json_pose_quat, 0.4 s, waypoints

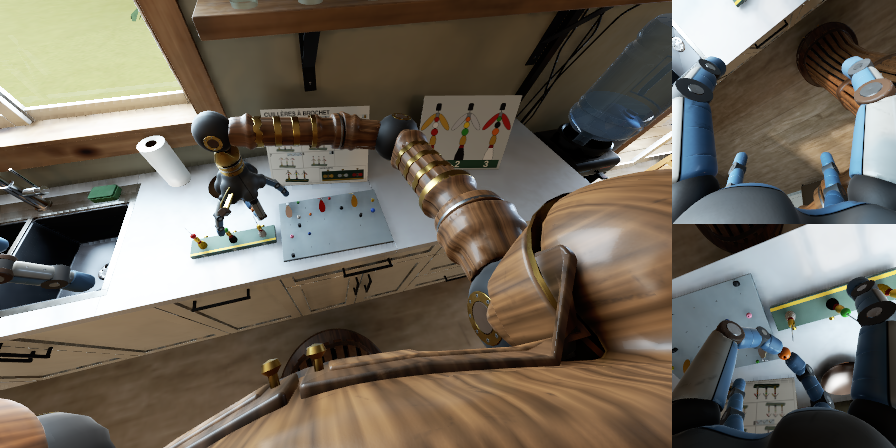R 582 98 170, -1 -1 -100, 92 40 -1, 13, tips 0 -16 162, 115 0 177, 0 16 162, -116 0 177. L 265 361 484, 0 0 -100, 15 -99 0, 195, tips 0 110 179, 110 0 179, 0 -110 179, -110 0 179. Base. Camera 102 -18 750, 52 -17 -84, -30 -95 0
{"right": {"position": [0.582, 0.098, 0.170], "rotation": [0.001, -0.548, -0.837, 0.006], "gripper": 0.013, "thumb": [0.000, -0.016, 0.162], "index": [0.115, 0.000, 0.177], "middle": [0.000, 0.016, 0.162], "ring": [-0.116, 0.000, 0.177]}, "left": {"position": [0.265, 0.361, 0.484], "rotation": [0.000, -0.997, -0.073, 0.000], "gripper": 0.195, "thumb": [0.000, 0.110, 0.179], "index": [0.110, 0.000, 0.179], "middle": [0.000, -0.110, 0.179], "ring": [-0.110, 0.000, 0.179]}, "base": [0.000, 0.000, 0.000]}

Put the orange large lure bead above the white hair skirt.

{"right": {"position": [0.587, 0.112, 0.159], "rotation": [-0.001, -0.547, -0.837, 0.001], "gripper": 0.000, "thumb": [0.000, -0.014, 0.161], "middle": [0.000, 0.013, 0.160]}}
